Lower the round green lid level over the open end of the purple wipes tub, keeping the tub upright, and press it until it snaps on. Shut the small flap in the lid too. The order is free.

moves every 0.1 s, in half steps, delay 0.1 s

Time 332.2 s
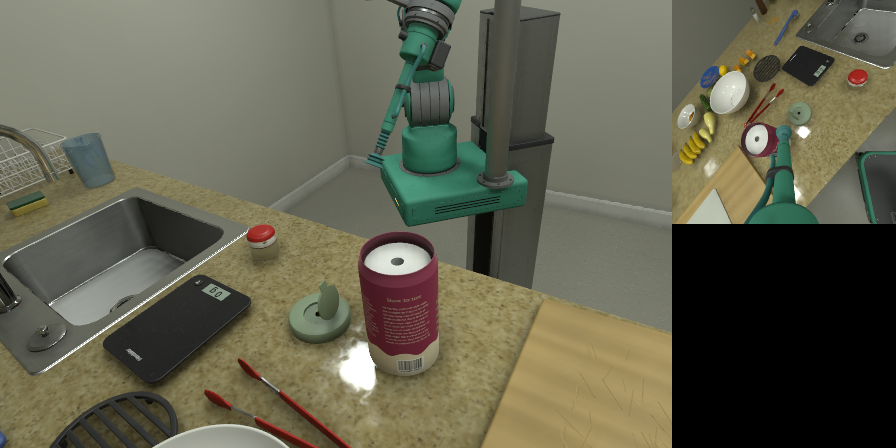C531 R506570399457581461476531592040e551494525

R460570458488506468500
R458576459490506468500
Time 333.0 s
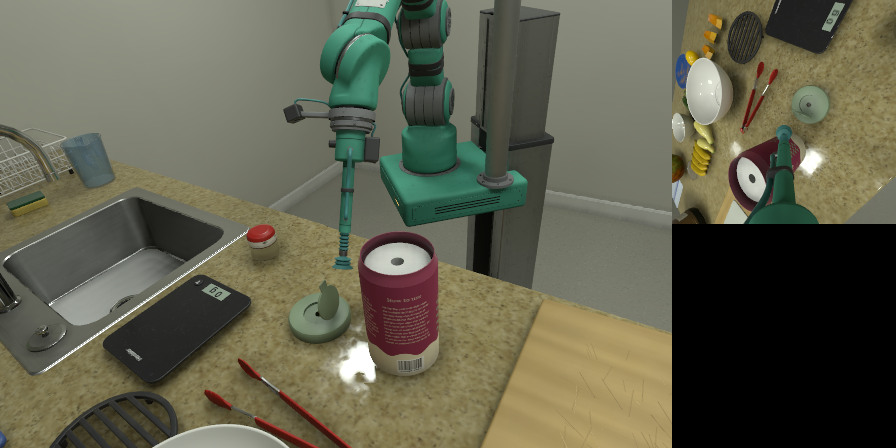C531 R490602383482587454495546589040e538502503

R498506501
hold
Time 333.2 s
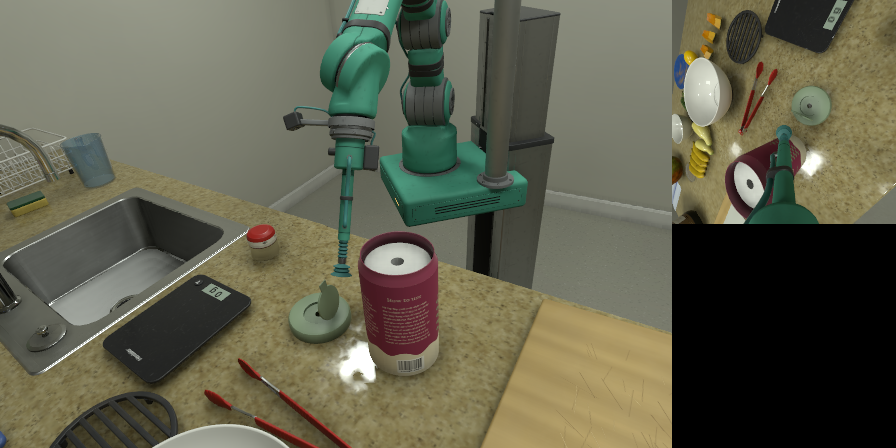C531 R490604382481587454495546589040e538503501

hold
hold
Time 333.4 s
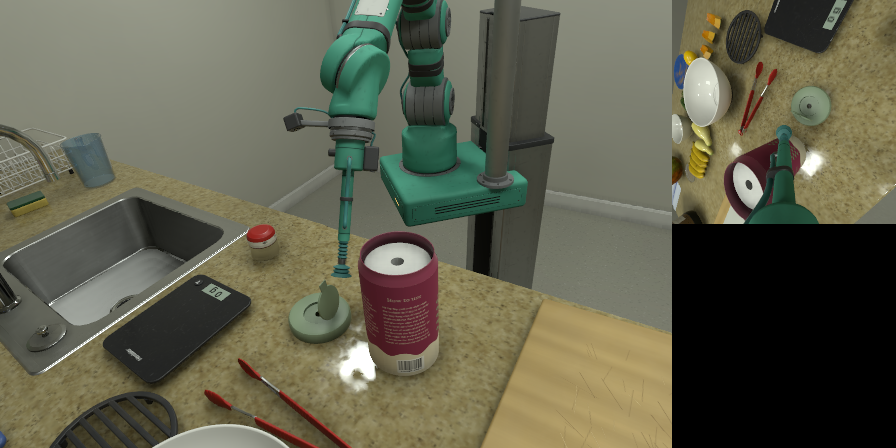C531 R490604382481587454495546589040e538503501

hold
hold
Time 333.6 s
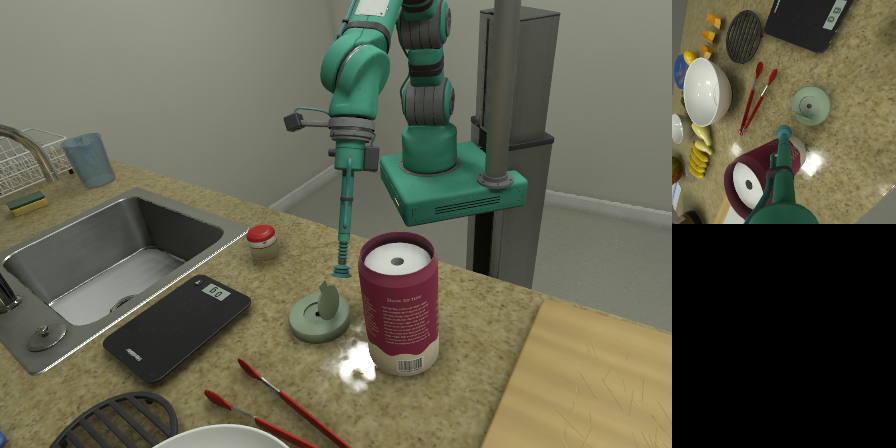C531 R490604382481587454495546589040e538503501

R499494504
hold
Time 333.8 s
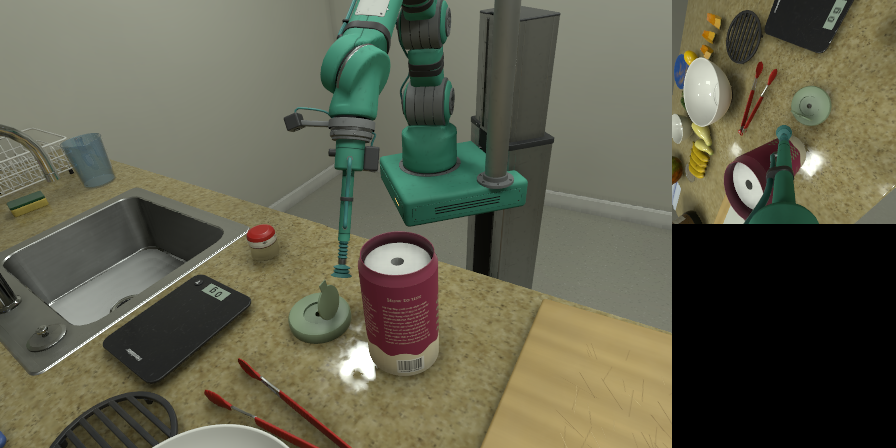C531 R490604382481587454495546589040e538503501

hold
hold
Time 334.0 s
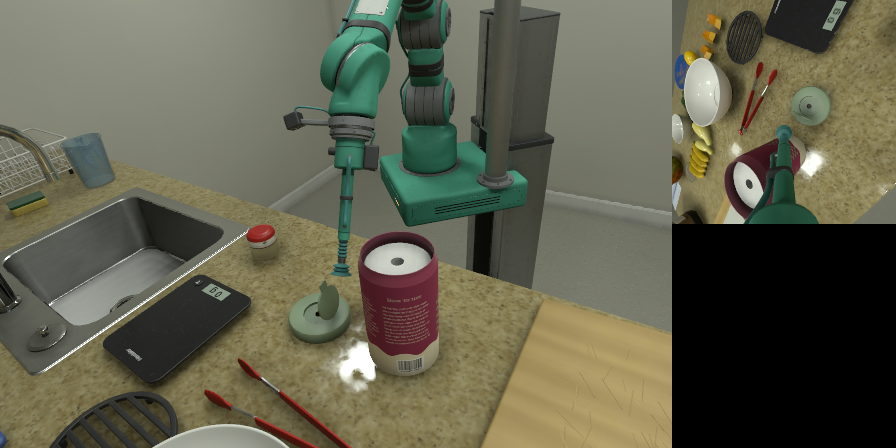C531 R490604383481587454495546589040e538503501

R499518503507500496500
R497538503515500493500
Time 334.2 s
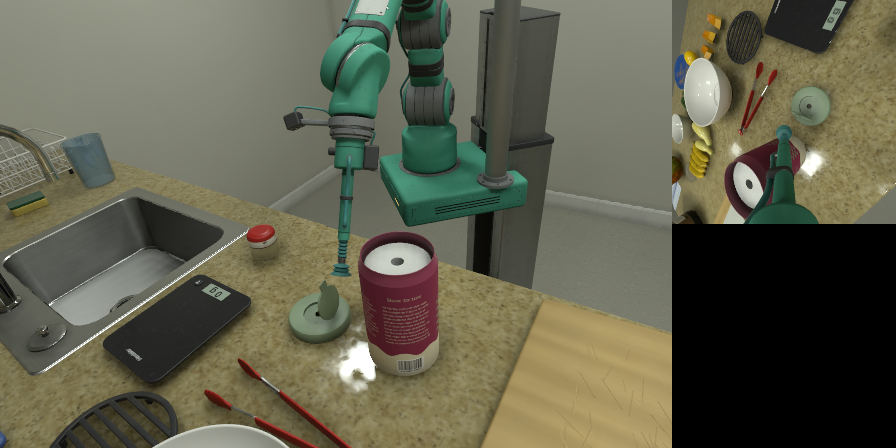C531 R490604383482587454495546589040e538503501

R488548508522500491500
R479538513526500490500
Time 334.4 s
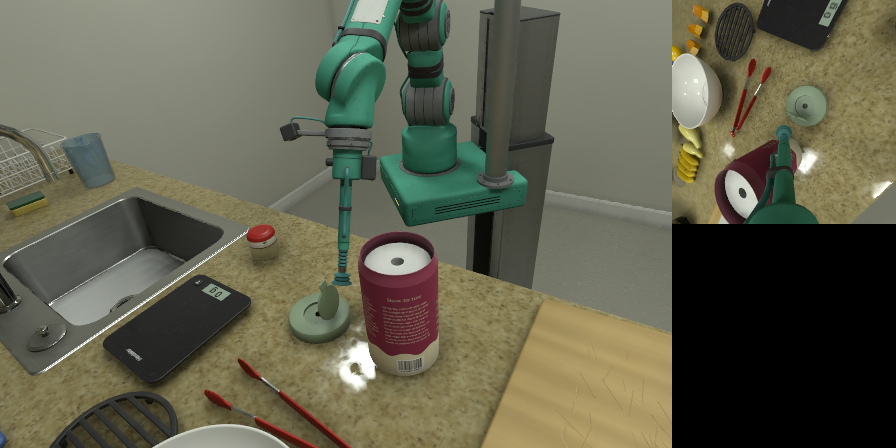C531 R489610383484591461497539592040e536505497

R468526518528500489500
R464516524528500489500
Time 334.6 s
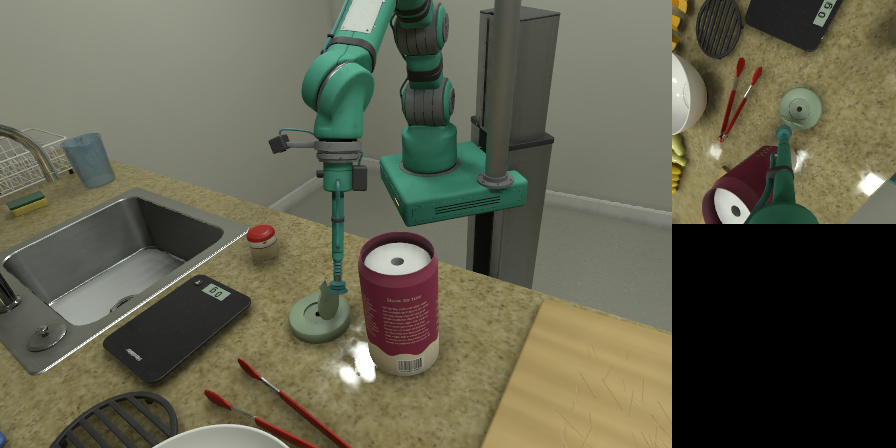C531 R486614384488595470498530596040e533508492

R464518526528500489500
R469526522526500490500
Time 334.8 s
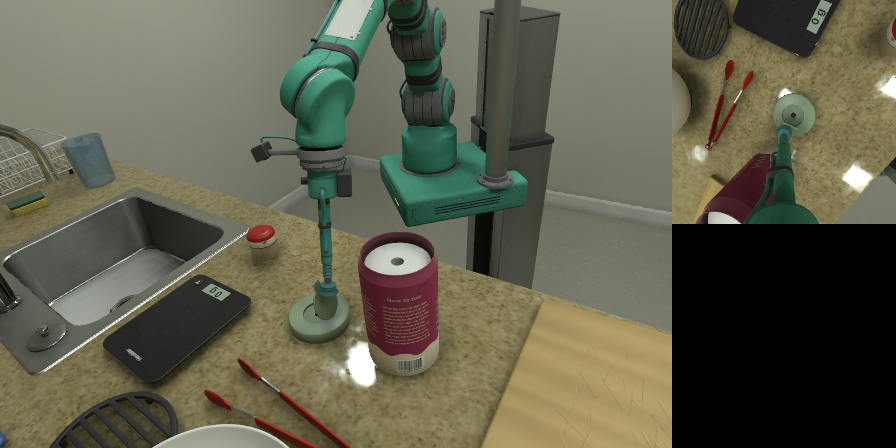C531 R482615387492598480499520598040e529511487

R476534516522500491500
R481534512517500493500
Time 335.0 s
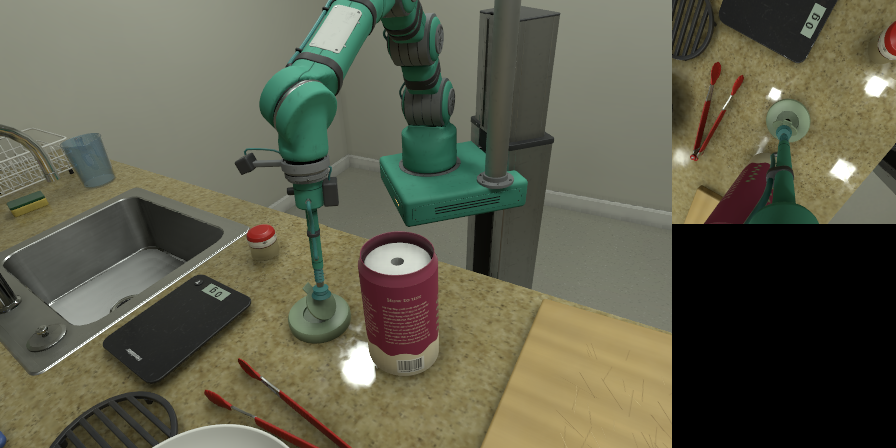C531 R479619389496599490499510599040e524516481

R490534507510500497500
R495530506504500499500
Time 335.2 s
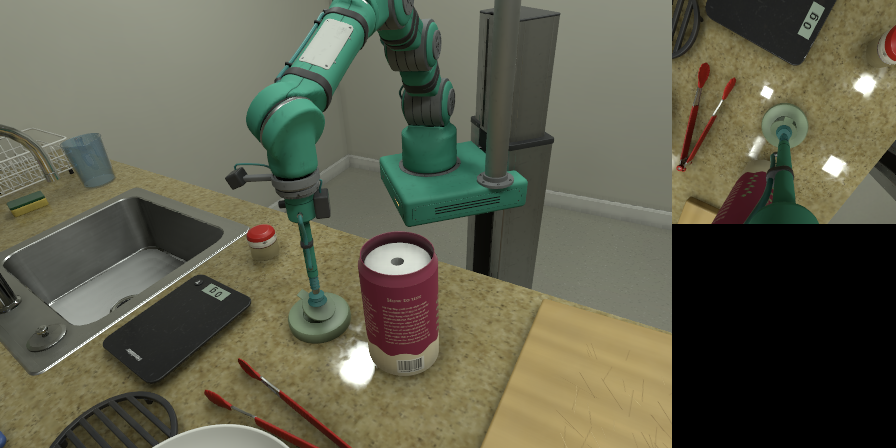C531 R477623390499600495500505600040e521521477

R501526504
R501522502500500500460
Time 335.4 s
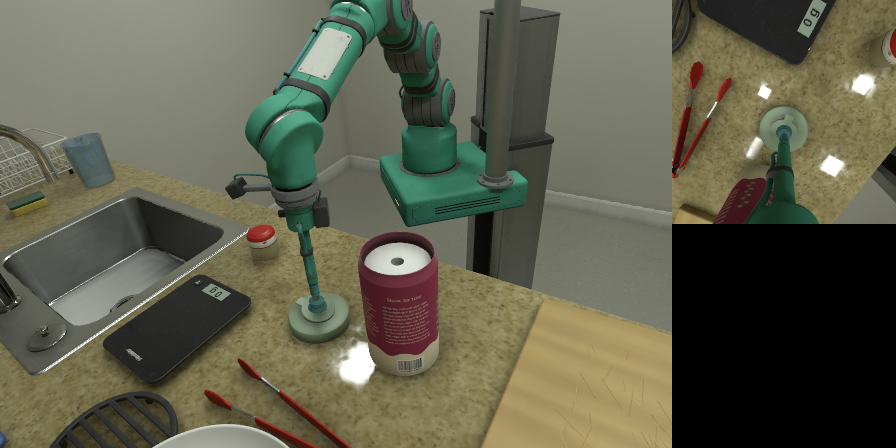C531 R477626390500600497500503600040e520522475

R501514502
R501508502
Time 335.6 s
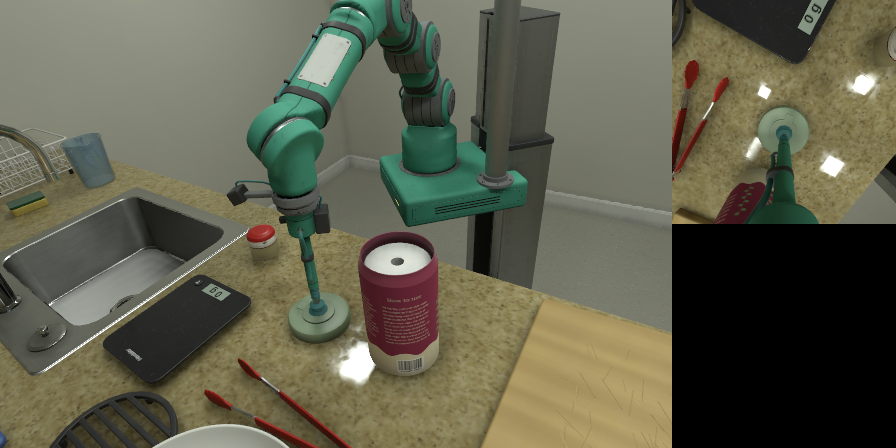C531 R477629390500600497500503600040e520523475

hold
hold
